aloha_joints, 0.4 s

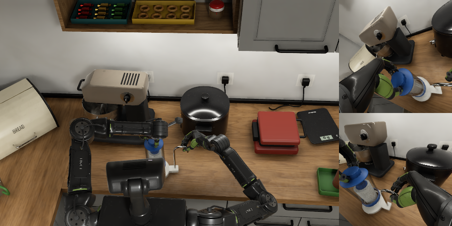R joints 45 44 -38 107 -111 60 -132, 520 -111 174, -9 64 -77, 99 14 1, 10, tips 15 34 124, 23 59 125, 7 59 125, -10 40 67, -21 39 60. L joints 113 11 -105 96 78 -96 118, 500 30 235, 1 2 -100, -81 -59 -2, 39, tips 15 -20 124, 24 -75 125, 6 -72 125, -10 -42 56, -22 -42 51. Torso joints 468. Camera -603 -194 1637, 67 9 -74, 8 -100 -4
[1.971, 0.184, -1.834, 1.672, 1.364, -1.675, 2.052, 0.40, 0.015, -0.020, 0.124, 0.024, -0.075, 0.125, 0.006, -0.072, 0.125, -0.010, -0.042, 0.056, -0.022, -0.042, 0.051, 0.786, 0.773, -0.666, 1.859, -1.943, 1.051, -2.309, 0.10, 0.015, 0.034, 0.124, 0.023, 0.059, 0.125, 0.007, 0.059, 0.125, -0.010, 0.040, 0.067, -0.021, 0.039, 0.060, 0.468]

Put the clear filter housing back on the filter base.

[1.959, 0.183, -1.841, 1.675, 1.353, -1.668, 2.060, 0.25, 0.017, -0.049, 0.116, 0.022, -0.058, 0.121, 0.006, -0.058, 0.121, -0.011, -0.042, 0.057, -0.021, -0.041, 0.051, 0.786, 0.773, -0.666, 1.858, -1.943, 1.051, -2.309, 0.10, 0.015, 0.035, 0.124, 0.023, 0.059, 0.125, 0.006, 0.059, 0.125, -0.010, 0.040, 0.067, -0.021, 0.039, 0.060, 0.468]
